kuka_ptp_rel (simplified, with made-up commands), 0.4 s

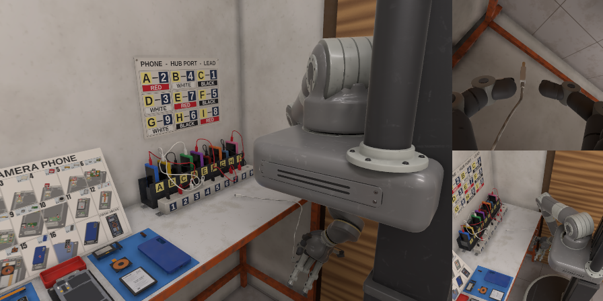R joints 48 105 -20 92 -25 -78 -100, 321 -316 546, 64 0 -77, -43 83 -35, 27, tips 0 -26 158, 30 125 157, 0 24 160, -30 122 159. Torso joints 871. Base. Camera -153 535 1267, 68 -68 -27, -72 -70 -4

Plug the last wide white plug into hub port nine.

PTP_REL {A1 0.50, A2 0.16, A3 2.08, A4 -2.49, A5 -2.46, A6 4.44, A7 -1.54}
GRIP(26.4)
